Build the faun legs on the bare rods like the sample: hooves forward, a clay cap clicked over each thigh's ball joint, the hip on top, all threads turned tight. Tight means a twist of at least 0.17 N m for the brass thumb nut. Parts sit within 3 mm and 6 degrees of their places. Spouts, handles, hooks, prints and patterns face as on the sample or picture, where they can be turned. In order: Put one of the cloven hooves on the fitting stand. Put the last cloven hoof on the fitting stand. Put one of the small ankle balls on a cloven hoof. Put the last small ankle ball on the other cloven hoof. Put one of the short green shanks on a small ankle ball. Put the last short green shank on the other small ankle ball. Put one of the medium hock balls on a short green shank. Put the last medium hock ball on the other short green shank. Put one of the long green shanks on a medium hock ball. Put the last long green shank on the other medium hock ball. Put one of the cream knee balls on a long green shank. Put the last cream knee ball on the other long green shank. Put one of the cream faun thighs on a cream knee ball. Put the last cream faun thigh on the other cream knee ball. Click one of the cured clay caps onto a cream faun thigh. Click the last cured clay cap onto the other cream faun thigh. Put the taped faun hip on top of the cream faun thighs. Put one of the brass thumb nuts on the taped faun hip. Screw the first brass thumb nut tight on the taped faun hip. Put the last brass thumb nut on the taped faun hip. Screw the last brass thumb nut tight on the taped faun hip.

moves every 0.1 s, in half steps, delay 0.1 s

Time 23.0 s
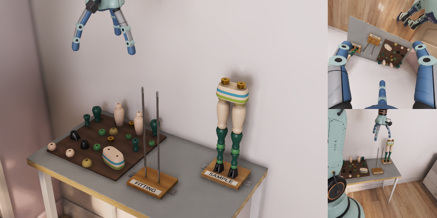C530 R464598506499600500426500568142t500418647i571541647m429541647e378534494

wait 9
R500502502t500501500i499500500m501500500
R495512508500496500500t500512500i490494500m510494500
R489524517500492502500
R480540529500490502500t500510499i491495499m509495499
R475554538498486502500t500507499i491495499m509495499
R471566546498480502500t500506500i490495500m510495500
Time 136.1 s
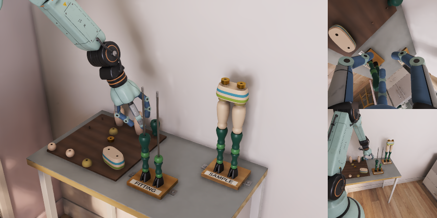C530 R480680546537593504592465482048t500468647i528516647m472516647e405557518

R515514545502468504500
R513514545502468504500
R515512545502468502500
R515514547502468500500
R515514545502468500500
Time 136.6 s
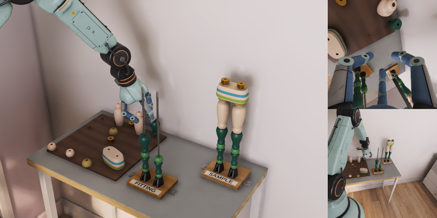C530 R484684559531594516594467510048t500468647i528516647m472516647e410564521

R515512545502468500500
R513514545502470500500
R513516545504470498500
R515516545504468498500
R513518541504468496500
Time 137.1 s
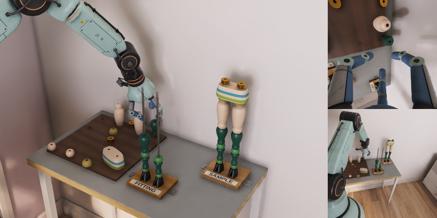C530 R488688572525593526587467536048t500468647i528516647m472516647e414573525

R511522541504470496500
R511524539504470496500
R508526535506470496500
R506524528506476496500
R505520518504482496500
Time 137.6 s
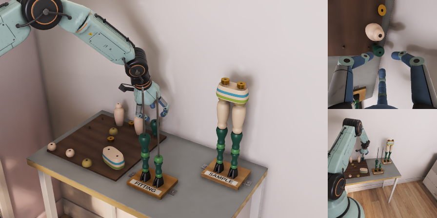C530 R491695582519591536573462557048t500468647i528516647m472516647e419583527

R501512508
R500502502500498498500
hold
hold
R500512500
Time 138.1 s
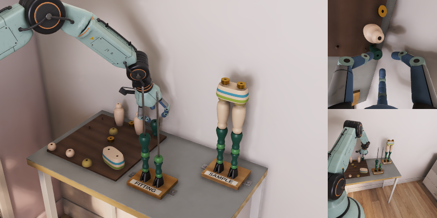C530 R491696584519591538570461559048t500468647i528516647m472516647e420584528

R500524500
R500536500
R500542498
R500536500
R502524500
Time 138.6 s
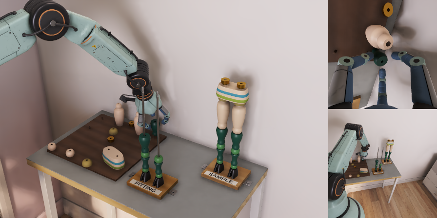C530 R491705583519591537570461559048t500468647i528516647m472516647e422591529

R500510500
hold
R500500500
Rt500505500i495497500m505497500
hold
Rt500505500m505497500
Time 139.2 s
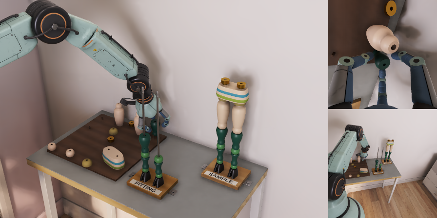C530 R491707583519591538570461559043t500471647i526515647m474515647e422592529

Rt500505500i495497500m506497499
Rt500505500i495497500m505497499
Rt500505500i495497500m505497500
Rt500502499i497498499m503498499
Rt500506497i492495496m509495496
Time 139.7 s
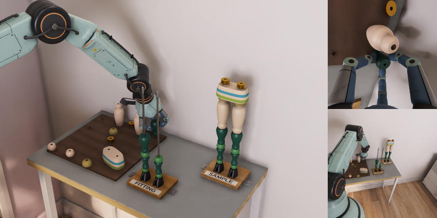C530 R491707583519591538570461559032t500476647i521512648m479512648e422592529

Rt500510495i487492493m514492493
Rt500511495i486492493m514492493
Ri487493494
hold
hold
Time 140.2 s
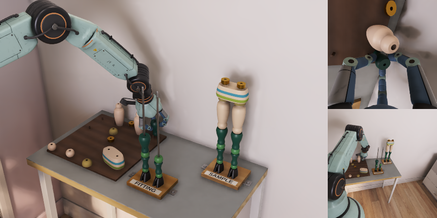C530 R491707583519591538570461559030t500477646i520511646m480511646e422592529

R500488500m513492494
R500472498
R501450488
R502430476
R501418458500502500500
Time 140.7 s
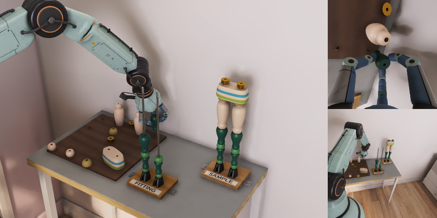C530 R491696581519591538570460559030t500477646i520511646m480511646e420583527

R502416444
R502416440498502502500
R504416440498504502500
R504416440500504500500
R502414440500504500500
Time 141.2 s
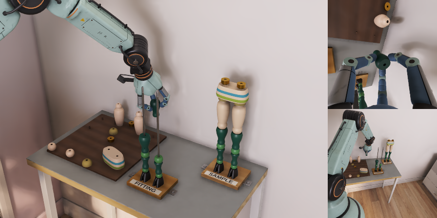C530 R492673565521591537572460557030t500477646i520511646m480511646e413565516

R504414440
R504416440500502502500
R504416440500504502500
R504416440
R502416440498504500500
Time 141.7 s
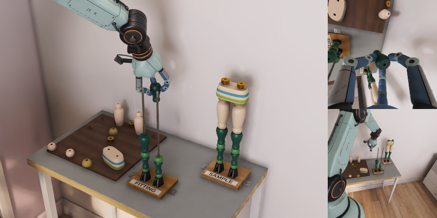C530 R492649548521591537574461555030t500477646i520511646m480511646e405552505

R504416440
R504416440500504500500
R504416438
R503426430500502500500
R503442420500504502500
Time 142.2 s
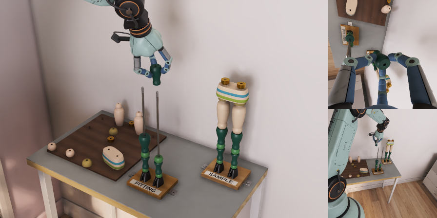C530 R493626530523591536575460552030t500477646i520511646m480511646e397543497

R505466418500504502500i486494494m512491494
R505488422498504500500
R504502440
R502506464
R501504486500500500500
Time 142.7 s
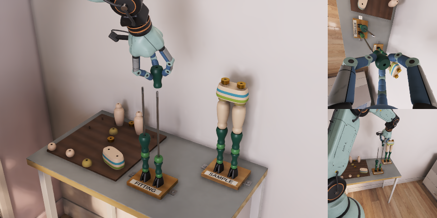C530 R494623513523591535577461551030t500477646i520512646m480511646e396542491

R500502496
hold
hold
R500504500500500504500
R500510500499500508500
R502514500
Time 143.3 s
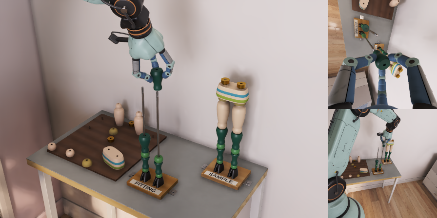C530 R494624512522591535578462550030t500477646i520512646m480511646e397543490

R500516500i487492494m513493494
R498524500
R498534500
R502544500
R500554500502500498500
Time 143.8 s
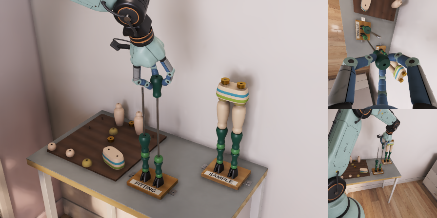C530 R494631512520592535578463550030t500477646i520511646m480511646e399545491

R500564500504502494500
R498570498507502492500
R498572498507502492500
R500576500505502492500
R500580500
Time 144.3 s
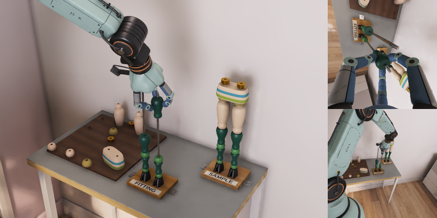C530 R494649512525589539577457548030t500477646i520511646m480511646e404548490

R500586500
R500590502498500500500
R502588502
R502572500
R500552500500500500500
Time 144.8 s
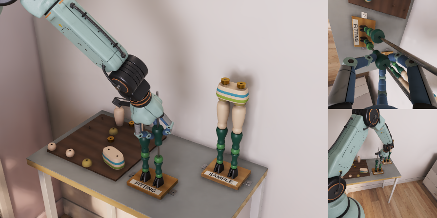C530 R494673512526589538577457548030t500477646i520511646m480511646e415558491

R500534500
R500520500
R500510500
hold
hold
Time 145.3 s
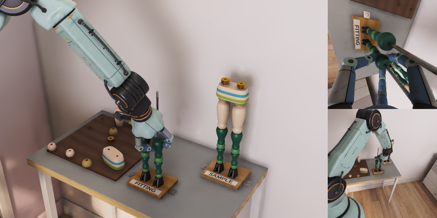C530 R493680512526589538577457548030t500477646i520512646m480511646e417561491

hold
Rt500505498i493496497m507496497
Rt500499500i499500500m501500500
R500500500500500500500t500498500i502501500m498501500
Rt500496500i503502500m497502500
Rt500493500i507504499m493504499
Ri506503500m494504500
Ri504502500
Rm499501500
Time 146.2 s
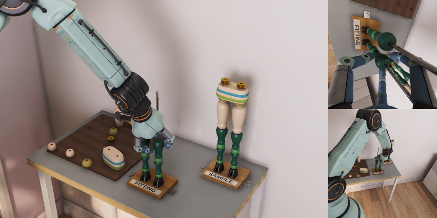C530 R493680512526589538577457548046t500468646i527515646m473516646e417561491

hold
hold
R496488498
R489476491
R470476470
R459482451498498502500t500504500i496498500m504498500
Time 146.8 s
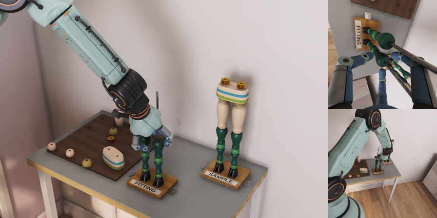C530 R490676509526589538577457547047t500468646i526517646m473516646e414557490

R481504453492496505500i497496500
R508522470484496507500m504498500
R484530507483496509500t500500501i499499500m501499500
R441526542485496509500t500504499i495497498m506497498
R416518559486496507500t500501500i498499500m502499500
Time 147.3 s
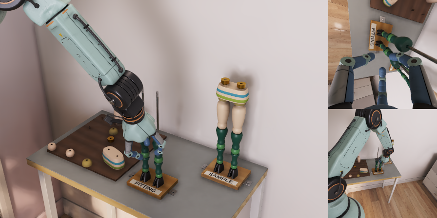C530 R482681506519594528577468555037t500472646i523513646m477513646e413556492

R408516562488496505500t500505499i493496498m507496498
R410518562490496505500t500501500i499499500m501499500
R412518562489496507500t500499501i503501501m497501501
R414518562489496507500t500498501
R414520564489496507500i503502501
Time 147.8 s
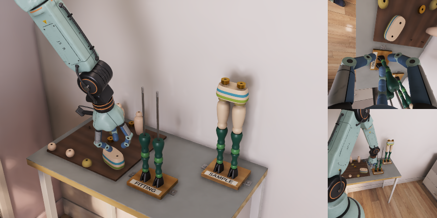C530 R457685523513598518577479561034t500474646i522512646m478512646e404551504

R414522564491498507500
R413522566491498507500
R416522565489496507500
R418524565489496507500
R417532567491496507500
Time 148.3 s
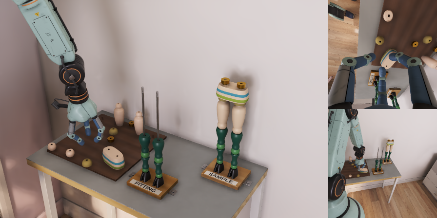C530 R434692541506599508576490565036t500474647i522513646m477513646e397551518

R424542563491496507500
R439556550489498507500
R456564535491498507500
R473554520496498506500
R487536509498500504500
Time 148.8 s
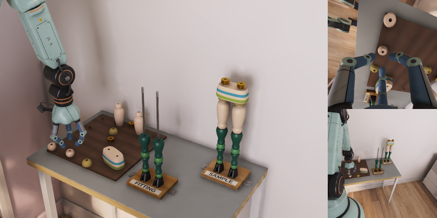C530 R419706553500600500574500567036t500474647i522513646m477513646e397561533

R496516502
R500504500500500500500
hold
hold
R500506500
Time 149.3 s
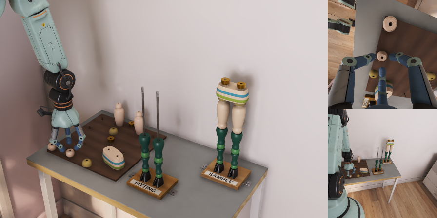C530 R418708553500600499574501567036t500474647i522513646m477513646e398563535

R500514500
R498522500
R498526500
R500522498
R500516498
